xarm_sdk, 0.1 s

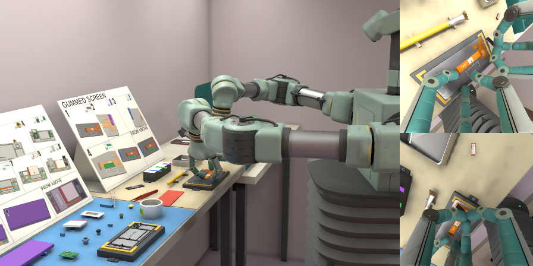R 495 -322 44, 14 -3 -99, -95 27 -14, 1, tips 0 -6 132, 9 4 132, -9 4 131. L 504 -221 42, -14 -52 -84, -22 -81 54, 28, tips 0 17 147, 20 -14 149, -20 -14 150. Camera 416 1206 458, 8 -98 -20, -100 -8 -1
right.set_servo_cartesian([494.6, -322.4, 43.9, -171.9, 0.4, -105.5])
right.set_gripper_position(7)
right.move_thumb(0.0, -6.4, 131.7)
right.move_index(8.7, 4.5, 131.6)
right.move_middle(-8.6, 4.2, 131.5)
left.set_servo_cartesian([503.6, -220.9, 41.9, 147.2, 0.1, -15.0])
left.set_gripper_position(168)
left.move_thumb(0.0, 17.2, 146.9)
left.move_index(19.5, -14.4, 148.7)
left.move_middle(-20.2, -14.4, 149.6)

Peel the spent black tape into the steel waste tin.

right.set_servo_cartesian([512.5, -337.3, 60.9, -170.8, 0.1, -107.0])
right.set_gripper_position(0)
right.move_thumb(0.0, -1.4, 127.6)
right.move_index(4.3, 1.1, 128.5)
right.move_middle(-5.6, 0.2, 128.5)
left.set_servo_cartesian([508.8, -178.3, 68.1, 149.3, 2.9, -9.4])
left.set_gripper_position(345)
left.move_thumb(0.0, 30.5, 146.4)
left.move_index(32.2, -20.9, 146.5)
left.move_middle(-30.8, -18.8, 146.9)
